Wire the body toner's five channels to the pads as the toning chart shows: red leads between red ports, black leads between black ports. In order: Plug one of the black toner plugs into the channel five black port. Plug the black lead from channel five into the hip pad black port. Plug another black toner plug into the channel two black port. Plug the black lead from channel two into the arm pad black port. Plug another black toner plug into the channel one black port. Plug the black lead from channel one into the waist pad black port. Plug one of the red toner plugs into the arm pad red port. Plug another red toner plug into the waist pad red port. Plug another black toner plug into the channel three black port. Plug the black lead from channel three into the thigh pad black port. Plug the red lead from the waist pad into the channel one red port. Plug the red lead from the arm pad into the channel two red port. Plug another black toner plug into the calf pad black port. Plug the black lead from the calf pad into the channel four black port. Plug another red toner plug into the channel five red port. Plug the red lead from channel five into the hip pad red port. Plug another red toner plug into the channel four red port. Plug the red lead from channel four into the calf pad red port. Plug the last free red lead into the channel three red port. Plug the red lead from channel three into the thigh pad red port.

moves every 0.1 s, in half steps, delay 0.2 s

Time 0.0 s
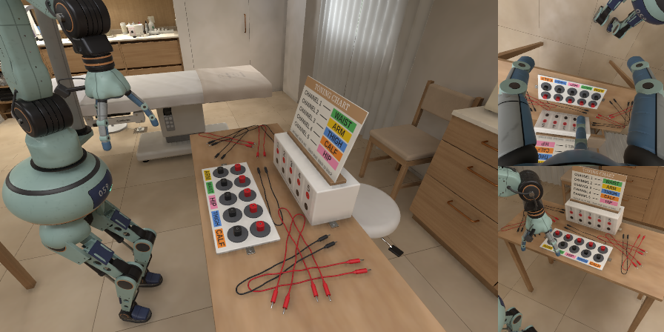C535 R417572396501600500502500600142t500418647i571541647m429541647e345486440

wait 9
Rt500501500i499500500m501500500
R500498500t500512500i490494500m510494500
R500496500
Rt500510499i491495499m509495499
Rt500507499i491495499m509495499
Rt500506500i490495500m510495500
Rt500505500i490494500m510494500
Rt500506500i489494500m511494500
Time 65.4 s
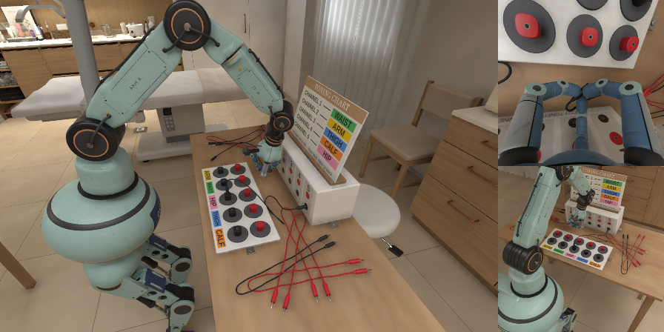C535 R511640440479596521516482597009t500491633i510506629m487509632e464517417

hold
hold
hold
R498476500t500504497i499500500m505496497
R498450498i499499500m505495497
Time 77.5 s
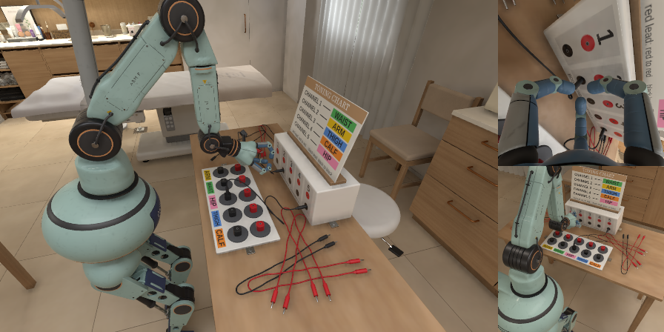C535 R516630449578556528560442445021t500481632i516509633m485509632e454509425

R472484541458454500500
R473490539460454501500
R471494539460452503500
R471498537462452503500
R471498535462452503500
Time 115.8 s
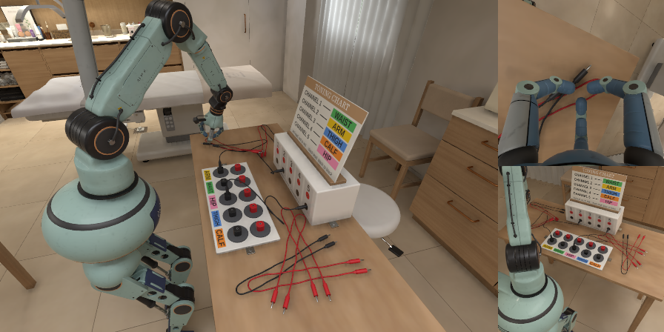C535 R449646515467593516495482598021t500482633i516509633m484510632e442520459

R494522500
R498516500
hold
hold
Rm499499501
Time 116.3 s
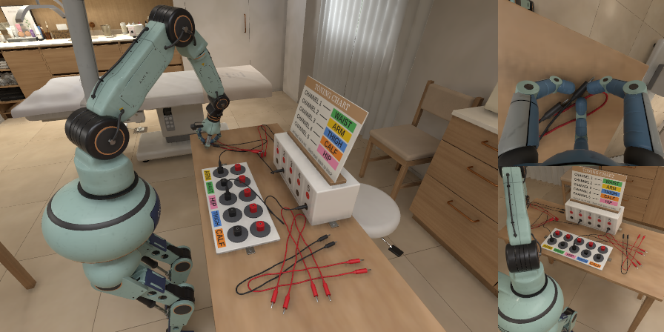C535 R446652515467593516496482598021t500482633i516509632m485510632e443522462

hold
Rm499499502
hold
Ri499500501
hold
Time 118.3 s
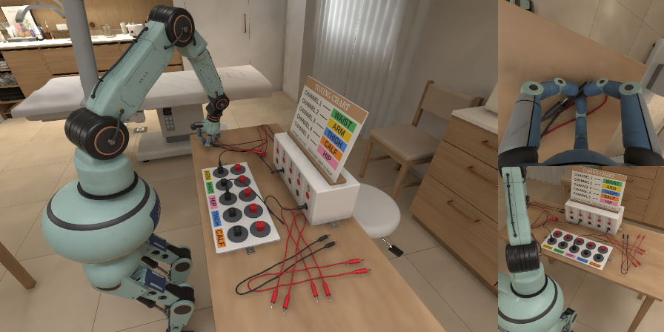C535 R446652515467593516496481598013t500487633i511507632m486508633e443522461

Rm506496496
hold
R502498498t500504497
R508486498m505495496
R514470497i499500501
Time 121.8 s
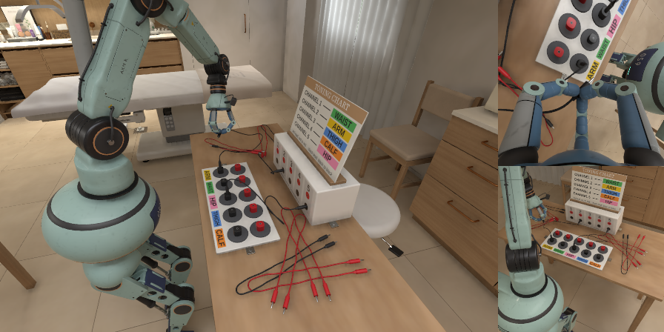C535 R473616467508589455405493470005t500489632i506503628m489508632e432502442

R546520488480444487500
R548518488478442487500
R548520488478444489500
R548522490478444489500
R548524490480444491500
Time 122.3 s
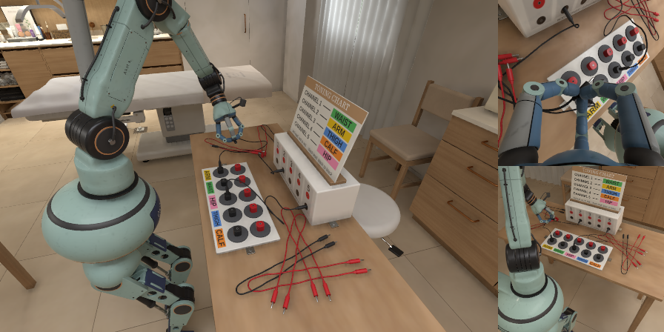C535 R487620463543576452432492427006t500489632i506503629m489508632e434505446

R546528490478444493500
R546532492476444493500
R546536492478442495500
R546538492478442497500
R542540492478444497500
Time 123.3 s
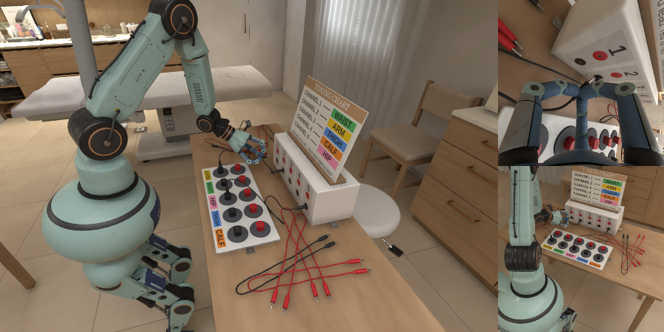C535 R515640458581558495527454415005t500489632i506503629m489508632e453518446

R510524496494478502500
R506514498496488500500
R502506498t500503498i502501501m503495497
Ri502501502
hold
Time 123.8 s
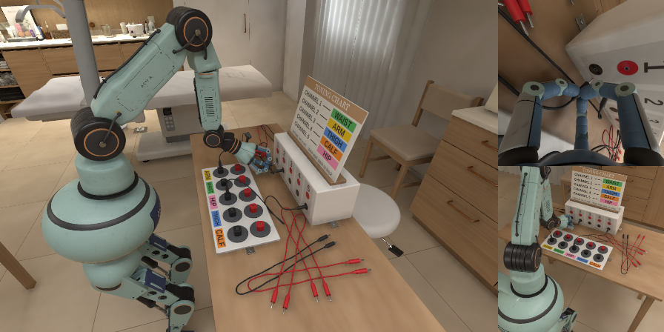C535 R518646458581558507543449425006t500489632i506503629m489508632e459523444

Ri501500501m503496497
hold
hold
hold
Ri499500499
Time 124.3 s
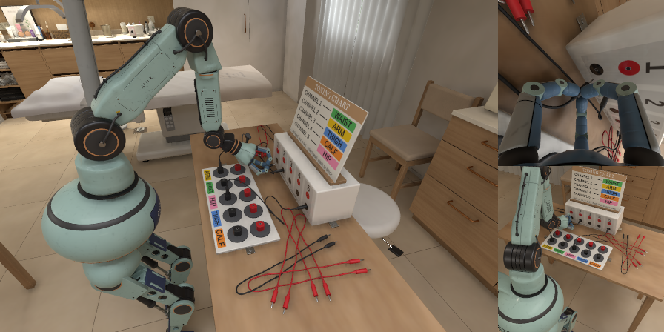C535 R518646458581558507543450425007t500489633i508504630m488508632e459523443

hold
hold
Rt500502499i502501501m502497498
hold
hold
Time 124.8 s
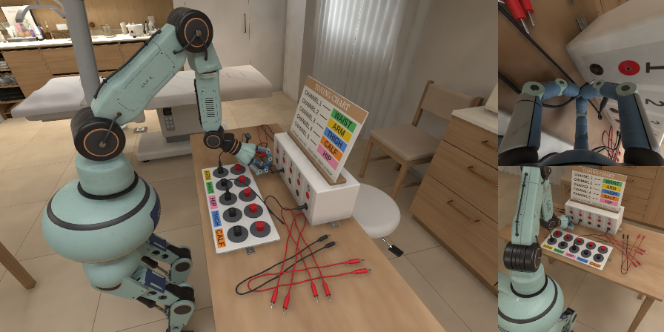C535 R517646458581558507543450425007t500489633i507504629m488508632e459523443

Rm502498498
hold
hold
hold
hold
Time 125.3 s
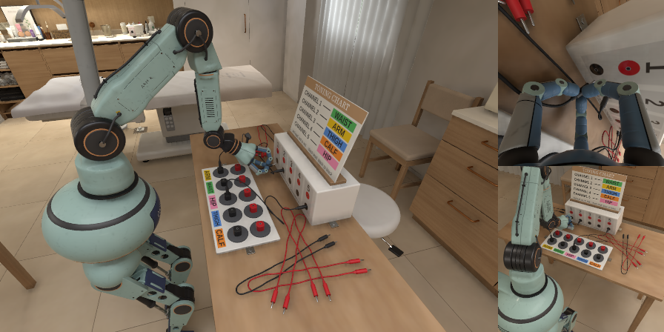C535 R517646458581558507543450425008t500489633i509505630m487508632e459523443

hold
hold
hold
hold
hold
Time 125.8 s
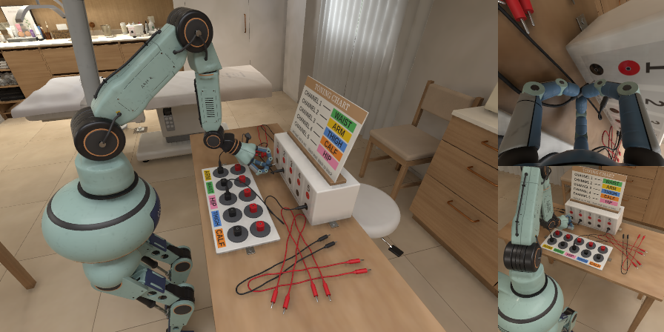C535 R517646458581558507543450425008t500489633i509505630m487508632e459523443

Rm503499498
hold
hold
hold
hold
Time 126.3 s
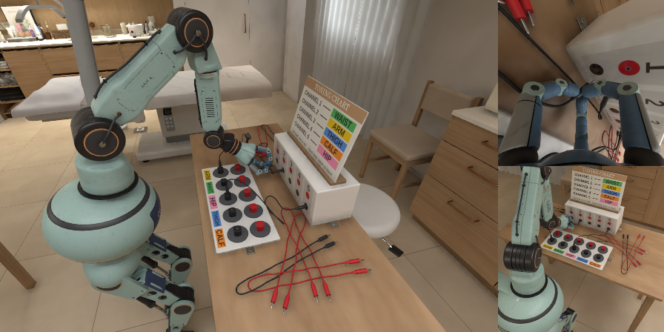C535 R517646458581558507543450425008t500489633i509505630m488509632e459523443

hold
hold
hold
hold
hold
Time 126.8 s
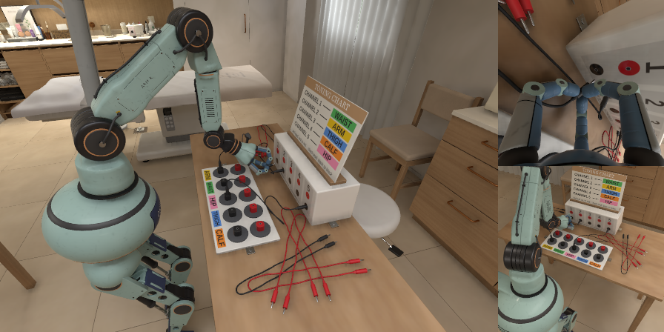C535 R517646458581558507543450425008t500489632i509505630m488509632e459523443

hold
hold
hold
hold
hold
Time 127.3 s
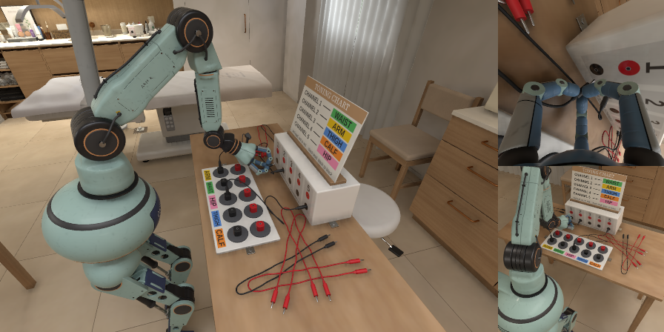C535 R517646458581558507543450425008t500489633i509505630m488509632e459523443

hold
hold
hold
hold
hold
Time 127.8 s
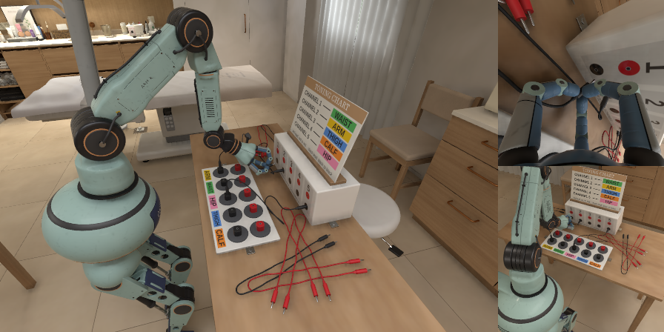C535 R517646458581558507543450425008t500489633i509505630m488509632e459523443

hold
hold
hold
hold
hold
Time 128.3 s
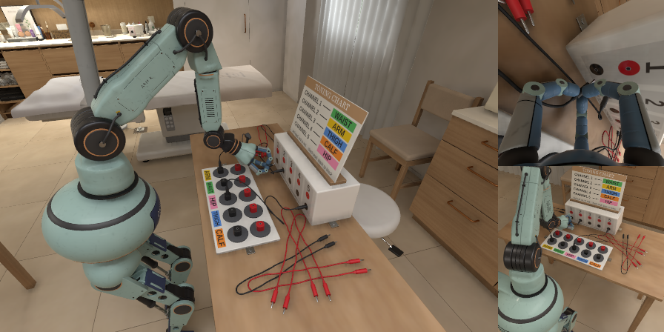C535 R517646458581558507543450425008t500489633i509505630m488509632e459523443

hold
hold
hold
hold
hold
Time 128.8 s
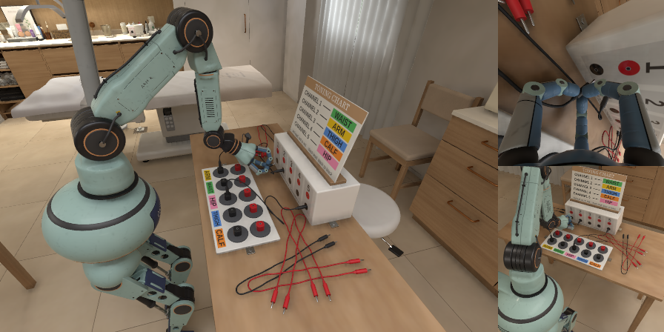C535 R517646458581558507543450425008t500489633i509505630m488509632e459523443

hold
hold
hold
hold
hold
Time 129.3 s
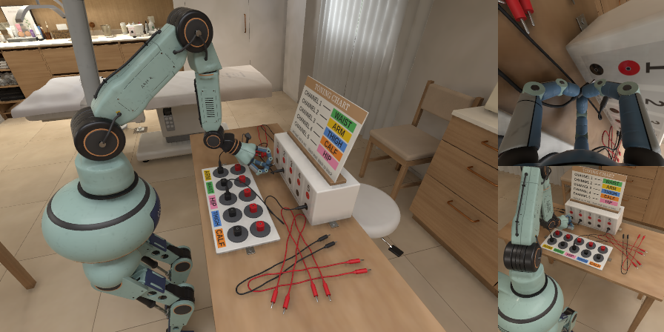C535 R517646458581558507543450425008t500489633i509505630m488509632e459523443

hold
hold
hold
hold
hold
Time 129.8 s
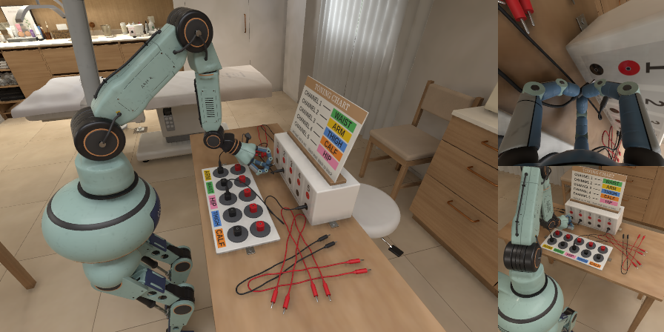C535 R517646458581558507543450425008t500489633i509505630m488509632e459523443

hold
hold
hold
hold
hold
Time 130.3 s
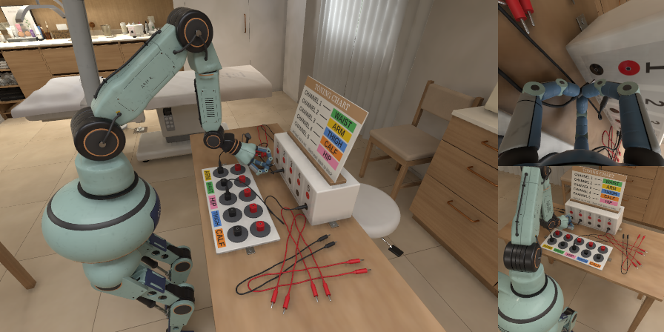C535 R517646458581558507543450425008t500489633i509505630m488509632e459523443

hold
hold
hold
hold
hold
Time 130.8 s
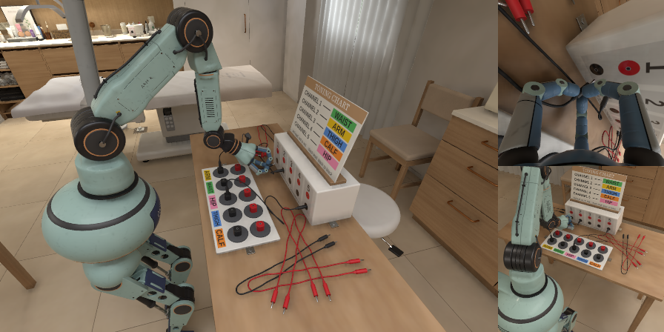C535 R517646458581558507543450425008t500489633i509505630m488509632e459523443

hold
hold
hold
hold
hold
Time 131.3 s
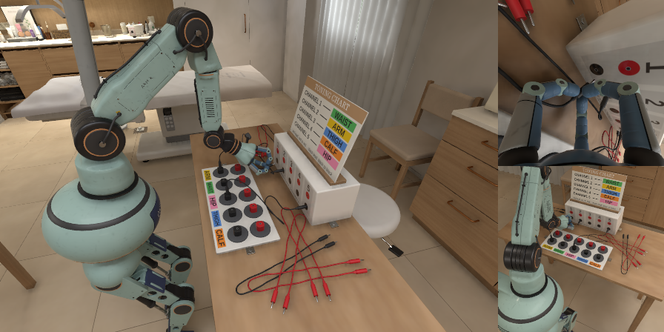C535 R517646458581558507543450425008t500489633i509505630m488509632e459523443

hold
hold
hold
hold
hold
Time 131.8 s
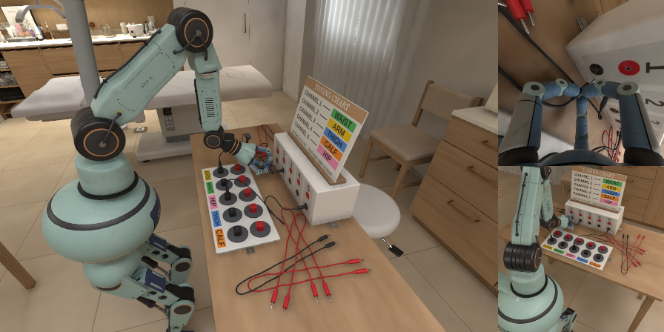C535 R517646458581558507543450425008t500489633i509505630m488509632e459523443

hold
Ri499499500m504498498
Rt500502498
Rt500503498i498499499m505498497
hold
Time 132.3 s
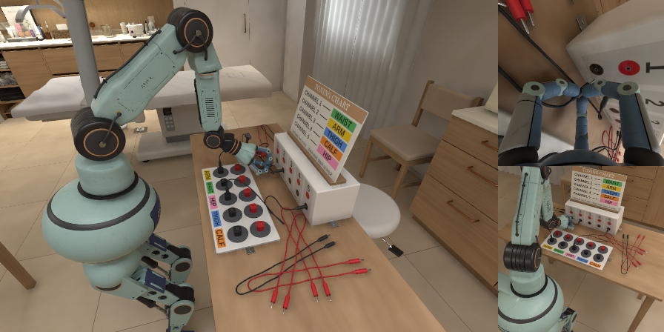C535 R517646458581558507543450425008t500489633i509505631m488509632e459523443

hold
hold
hold
Rm503496497
Ri500501501m503496498
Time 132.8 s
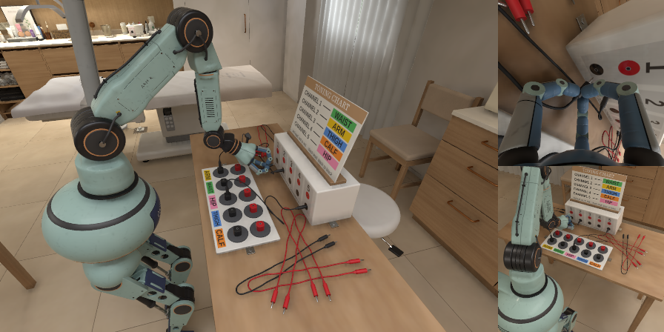C535 R517646458581558507543450425007t500489632i508504630m489510632e459523443

hold
hold
hold
hold
hold
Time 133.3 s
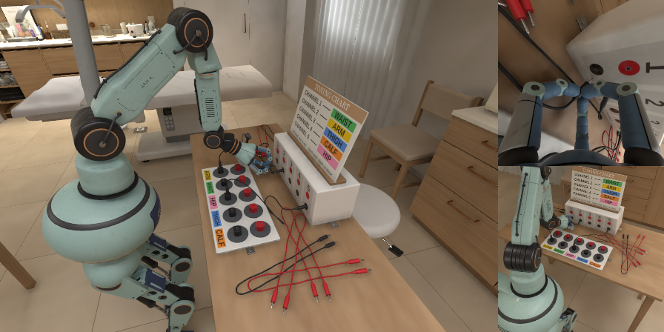C535 R517646458581558507543450425007t500489632i508505630m489509632e459523443

hold
hold
Rm503495497
hold
hold
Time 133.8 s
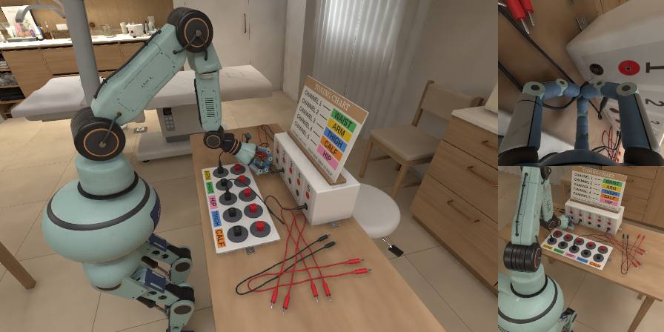C535 R517646458581558507543450425007t500489632i508505630m489509632e459523443

hold
hold
hold
hold
R501494514
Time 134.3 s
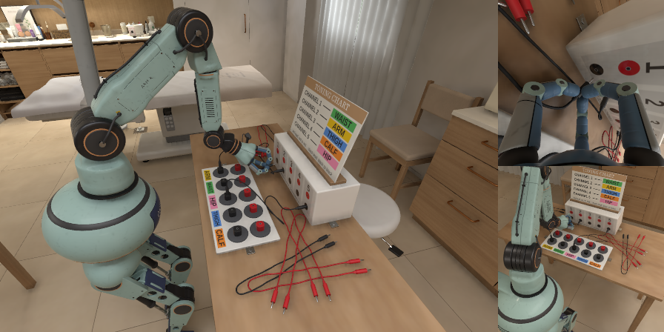C535 R517646458581558507543450425007t500489633i508505630m489509632e459523443

R503488524
R505492516
R510502502
R512506496
R510506496
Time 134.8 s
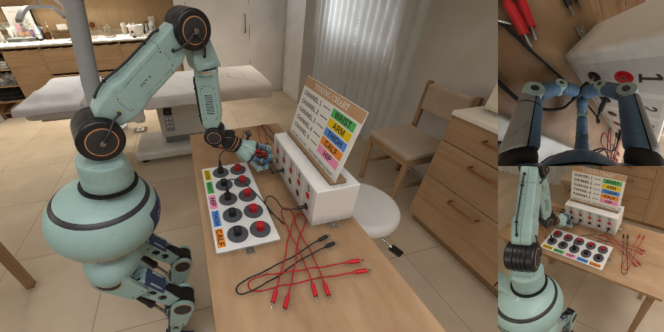C535 R518644461581558507543450425007t500489633i508505630m489509632e458522444

R506502498
R504498500500498500500i501500501m504495496
R504494500498496496500
R504492500496494492500
R502492502494492490500t500504497i501500501
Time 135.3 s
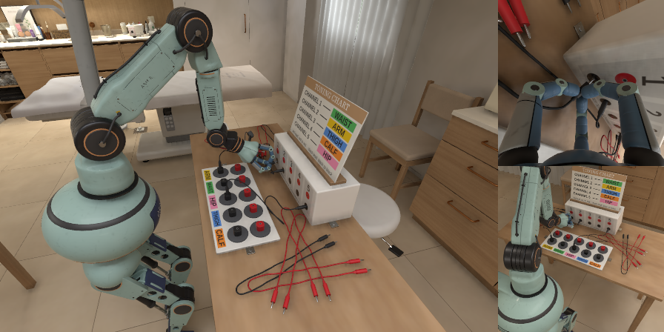C535 R520645460581558508544449426007t500489633i508505630m488508632e459523444

R502492502492492490500i498499499m505496496
R504490504494492490500t500505497i497498498m506496496
R506490504494494490500
R508492502496496494500
R508494502t500506497i499499499
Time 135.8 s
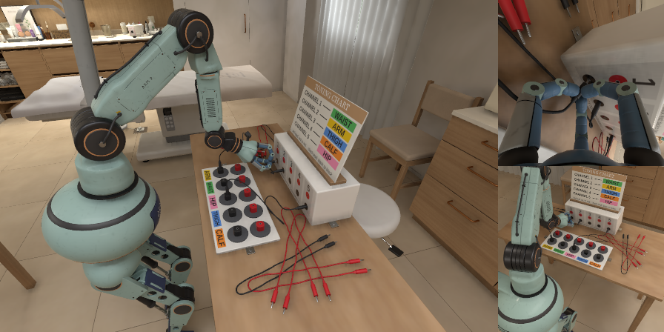C535 R521642461585551510543441432006t500489633i506503629m489508632e459524444

R508498502
R508502502
hold
hold
hold
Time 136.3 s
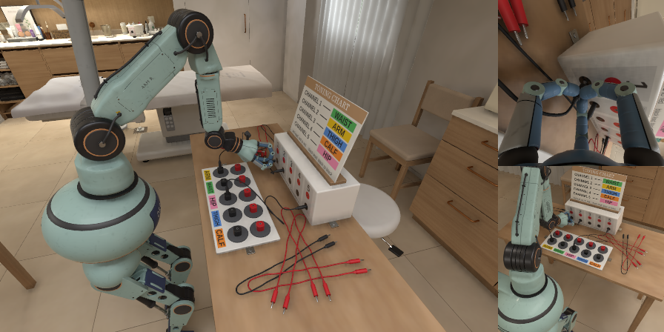C535 R521642461586550511543440433005t500489633i506503629m489509632e460524444

R502502500
hold
hold
R510500502
R514500505t500507495i497498498m508493494
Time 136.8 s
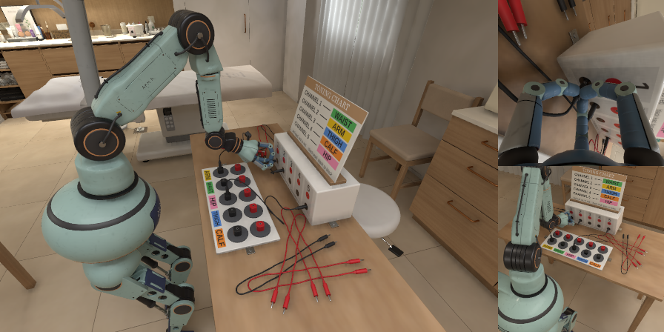C535 R522642461586550511543440433005t500489633i506503629m489509632e460525444

R514498505t500504497i499500500m505495496
R510500502t500498499i505503503m501498499
Rt500494500i509505505m497500501
Ri509505504m496501501
Rt500495501m496501501
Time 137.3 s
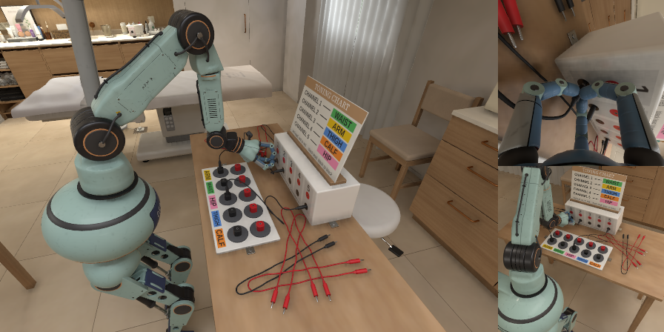C535 R523642461586550511543440433008t500487632i508504630m488508632e460525444

Rt500498500i507504503m498501500
Ri508505503
R500500502t500501500i508505504
R488504498i509505504
R476508493
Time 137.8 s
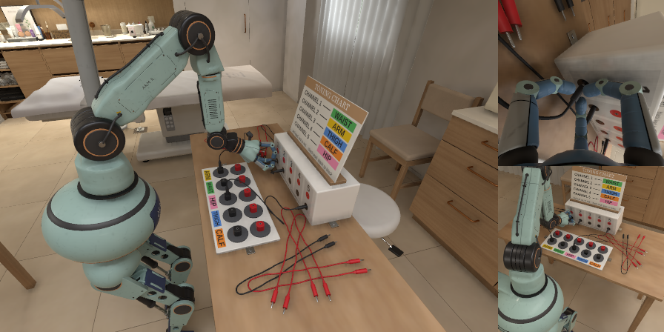C535 R523642461586550511543440433017t500482633i512507631m485509632e460525444

R476506493i502501501
R486502495i498499499
R494500498i496498499
hold
Rt500505500i495497499m504498500
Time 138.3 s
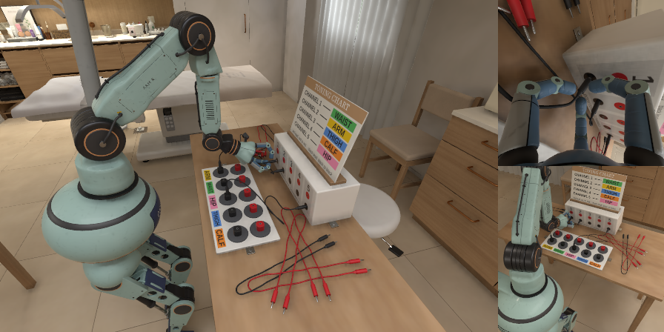C535 R519643460586550511543440433021t500483633i518510633m485509632e460525445

Ri495497500
Rt500504500m504498500
Rt500504500i496497500m504497500
Rt500504500i495497500m504497500
Rt500505500i499500500m504497500
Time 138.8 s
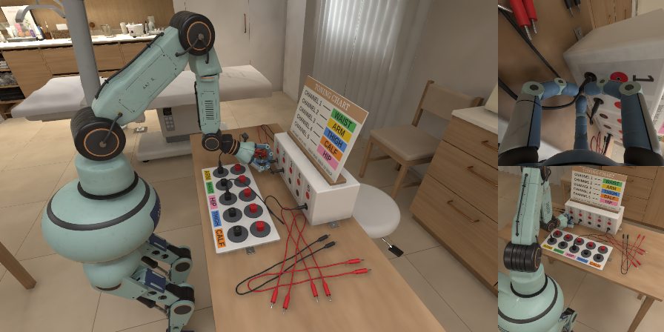C535 R519643460586550511543440433009t500489633i511506633m489507633e460525445

Rt500504497i494497496m505497496
Rt500512491i484490486m516491487
Rt500515488i479488482m520488482
Ri481489483m519489483
R502502500t500514489i483490486m518490484
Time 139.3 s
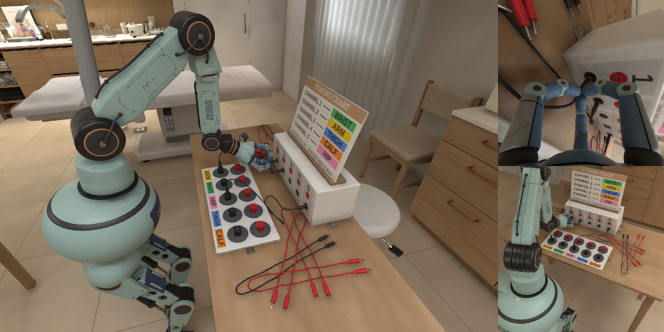C535 R518643460586550511543440433004t500491633i509505632m491505633e460525445

R506502502t500514489i485491488m518489483
R512500502i484491487m519489482
R518500505t500515488i484490487m519488482
R524498507i483490486m520488481
R528498509t500516487m521488480
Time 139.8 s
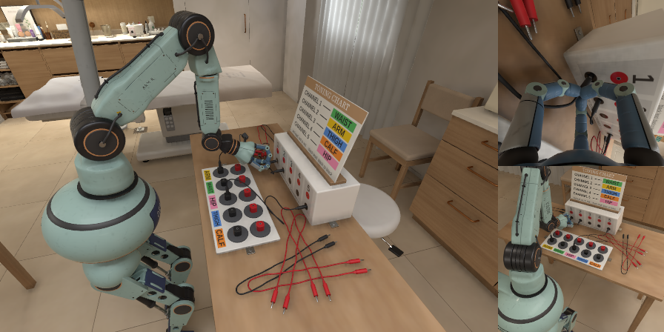C535 R518643460586550511544440433001t500491633i505503629m491505633e460525445

R530500509t500517487i483490485
R524502505t500517486i482490484m522488479
R524504507
Rt500518485i481489483m523487477
R522504505
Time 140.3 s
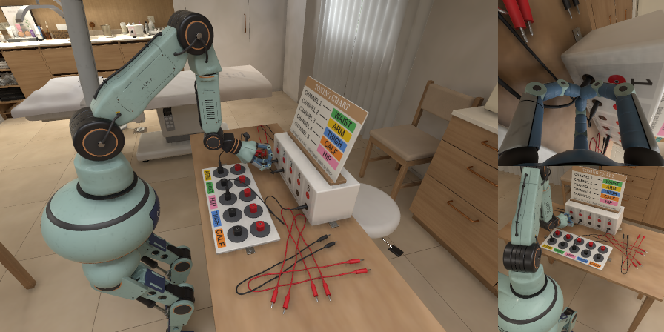C535 R520643460586551510544440433001t500491633i505503629m491505633e460525445

R512504502t500519485i480488482m524486476
R502502500
Rt500513489i487492488m518490483
R506502500t500501496i500500498m505498494
R508502502t500492500i509505503m495503499
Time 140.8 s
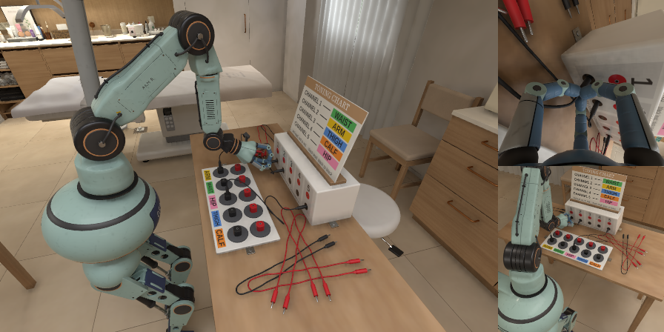C535 R520643460586550511543440433001t500491633i505503629m491505633e460525445

R506502502t500490501i511507504m493505500
R496494500t500490502i512507505m492505502
R486484499t500496500i510506504m495503501
R484484499t500500499i503501501m499500501
R490488500t500501500i499499500
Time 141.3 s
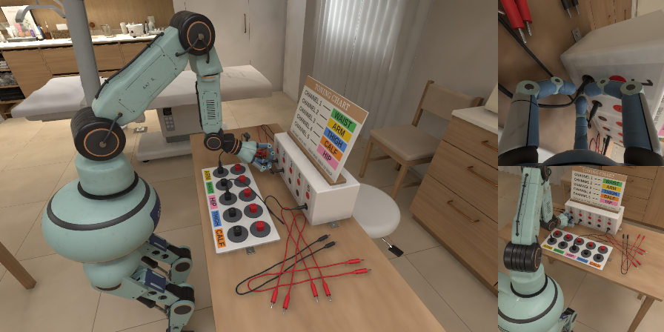C535 R520642460586550511543440433022t500480633i516509633m484509632e459524445

R496494500t500501500m501499500
hold
hold
hold
R490488500
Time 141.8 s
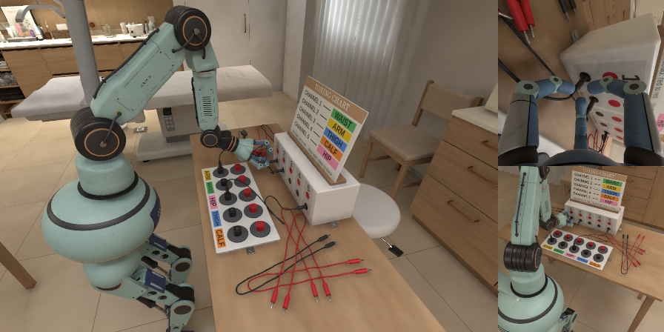C535 R518640460586550511543440433021t500481633i516509633m484509633e458522444

R480478499502504500500
R484476499516522503500
R494482500530540507500
R498486500536548507500
R496486500538552507500
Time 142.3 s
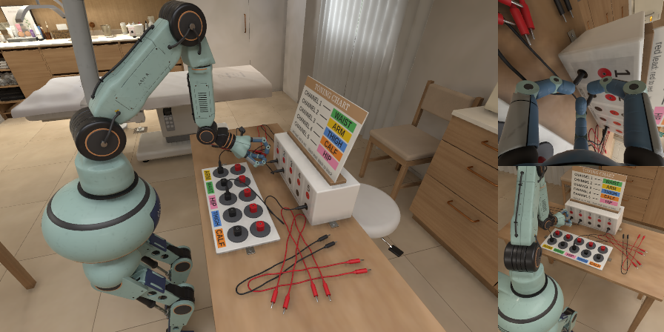C535 R515635460586551504533450420021t500481633i516509633m484509633e453518445

R494486500538552507500
R494486500536550505500
R494488498536548505500
R492488500538550505500
R492488500538550505500
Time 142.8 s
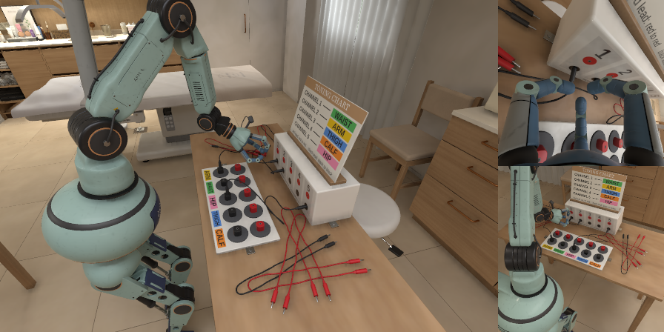C535 R513632459580558485496480402021t500481633i516509633m484509633e446513446

R492490502536548505500
R492490502536550505500
R490490502536552505500
R490492502538550505500
R492492502538550505500
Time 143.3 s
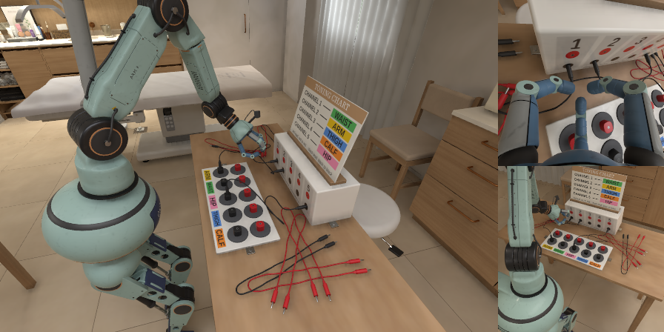C535 R510630459567569473451514414021t500481633i516509633m484509633e443509444

R492494502536550505500
R492494504536550505500
R492494504536550505500
R494496504536550505500
R494498506536550505500
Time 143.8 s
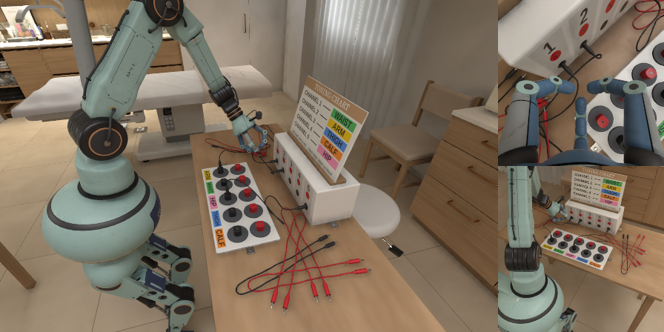C535 R507628460550582472418535456021t500481633i516509633m484509633e441506440

R494498506536550505500
R492498508534552507500
R494498508534552507500
R496498508536552505500
R496500508534550505500
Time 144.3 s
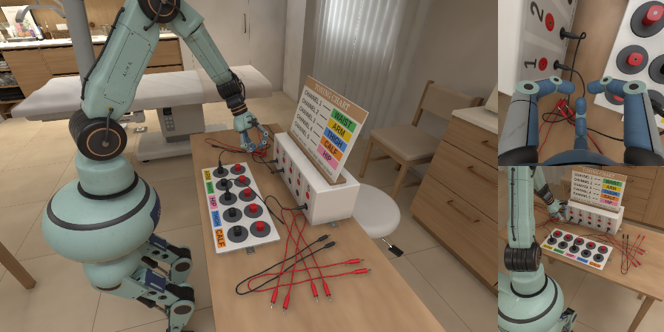C535 R505628462533593483408536518021t500481633i516509633m484509633e441504435

R494500508534552507500
R496500510534552507500
R496500510534552505500
R496500510532552505500
R498498512532554507500
